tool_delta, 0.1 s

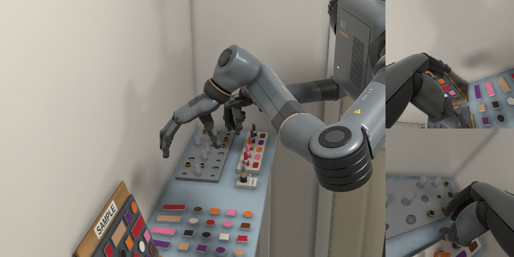R 109 743 1597, 0 100 0, -46 1 89, 23, tips 17 27 124, 25 66 125, 6 67 125, -13 40 66. L -26 547 1092, 0 100 0, 100 0 6, 96, tips 17 13 122, 29 -106 123, 6 -107 125, -18 -107 121. Base. Camera 821, -2 42 91, 100 4 0

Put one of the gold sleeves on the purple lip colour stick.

R520530512500500500499t500499500i500500500m500500500r500500500 L500499500500500500500 B500500500
